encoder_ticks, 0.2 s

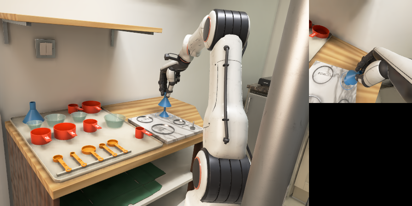R joints 48 19 85 11 47 -49, 578 -459 1021, 4 -2 -100, 91 -41 5, 8, tips 22 51 176, 34 79 178, 8 80 178, -14 59 84, -31 58 77. Torso joints 430. Base. Camera -110 490 1328, 60 -75 -30, -76 -64 9
2594,2269,3016,2175,2584,1485,8,22,51,176,34,79,178,8,80,178,-14,59,84,-31,58,77,430,0,0,2048

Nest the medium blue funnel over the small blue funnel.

2594,2266,3038,2193,2554,1478,0,21,55,175,34,76,177,8,78,177,-14,59,84,-30,58,77,430,0,0,2048
